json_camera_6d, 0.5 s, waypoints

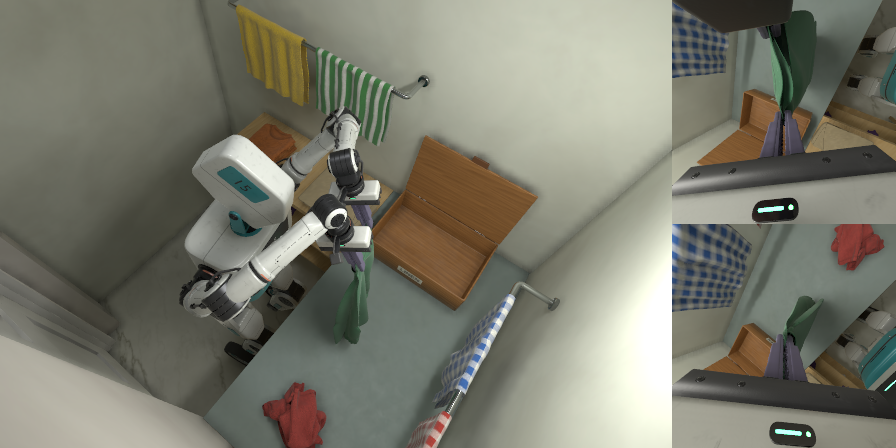R 62 113 1080, 29 54 79, -94 0 35, 4. L 90 -3 1153, 28 55 79, -94 0 34, 5. Base. Camera 2303, 5 -51 -86
{"right": {"position": [0.062, 0.113, 1.080], "rotation": [-0.191, 0.840, -0.507, -0.937, -0.002, 0.349], "gripper": 0.004}, "left": {"position": [0.090, -0.003, 1.153], "rotation": [-0.191, 0.837, -0.513, -0.940, -0.004, 0.342], "gripper": 0.005}, "base": [0.000, 0.000, 0.000]}

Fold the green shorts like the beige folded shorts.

{"right": {"position": [0.062, 0.112, 1.080], "rotation": [-0.191, 0.839, -0.510, -0.936, 0.000, 0.351], "gripper": 0.001}, "left": {"position": [0.089, -0.005, 1.153], "rotation": [-0.190, 0.838, -0.511, -0.939, -0.003, 0.344], "gripper": 0.000}, "base": [0.006, -0.001, -0.131]}
